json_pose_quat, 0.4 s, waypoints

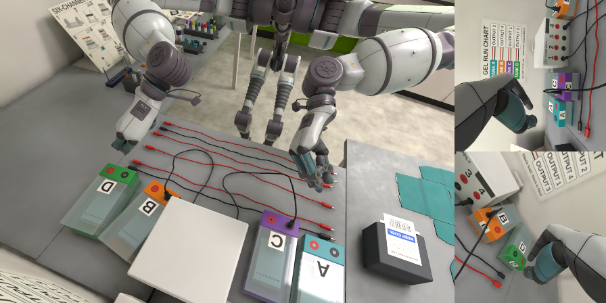R 889 -271 156, 5 -50 -86, 100 -1 6, 5, tips 21 40 153, 24 76 155, 8 54 93. L 847 246 201, 48 63 -60, -85 51 -14, 5, tips 21 -40 153, 24 -77 155, 8 -54 93. Base. Camera 1173 101 632, -60 -17 -78, -33 94 4
{"right": {"position": [0.889, -0.271, 0.156], "rotation": [0.202, 0.691, 0.674, -0.164], "gripper": 0.005, "thumb": [0.021, 0.040, 0.153], "index": [0.024, 0.076, 0.155], "middle": [0.008, 0.054, 0.093]}, "left": {"position": [0.847, 0.246, 0.201], "rotation": [0.415, -0.466, 0.765, 0.161], "gripper": 0.005, "thumb": [0.021, -0.040, 0.153], "index": [0.024, -0.077, 0.155], "middle": [0.008, -0.054, 0.093]}, "base": [0.000, 0.000, 0.000]}

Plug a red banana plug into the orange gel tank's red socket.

{"right": {"position": [0.864, -0.296, 0.122], "rotation": [0.301, 0.660, 0.638, -0.261], "index": [0.023, 0.077, 0.155], "middle": [0.008, 0.055, 0.093]}, "left": {"position": [0.857, 0.315, 0.142], "rotation": [0.388, -0.546, 0.700, 0.247], "gripper": 0.006, "thumb": [0.022, -0.039, 0.154], "middle": [0.008, -0.054, 0.092]}}
